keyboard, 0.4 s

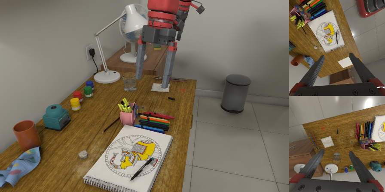R 134 259 951, -14 98 10, -54 1 -84, 80. L 15 249 520, -16 97 -20, 78 0 -63, 80. Camera 578, -1 50 86, 100 2 0

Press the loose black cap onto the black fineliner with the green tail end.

R> f38 L> f39 w1
